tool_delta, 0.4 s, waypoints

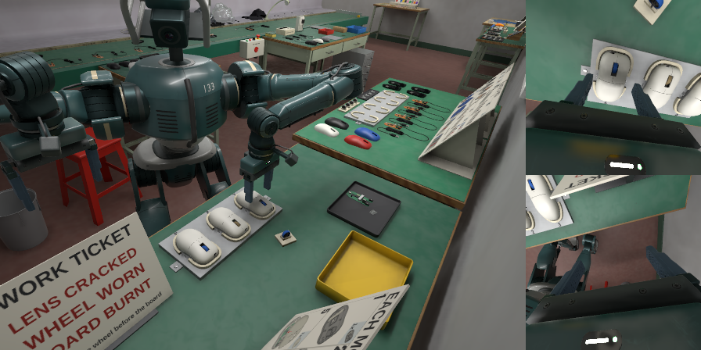R -345 372 455, -1 100 1, -63 0 -78, 110. L 23 526 673, 0 100 0, -62 0 -78, 70. Base. Camera 601, 4 57 82, 100 -7 0

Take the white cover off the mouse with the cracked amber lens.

R500500500 L501498536500500499500 B500500500
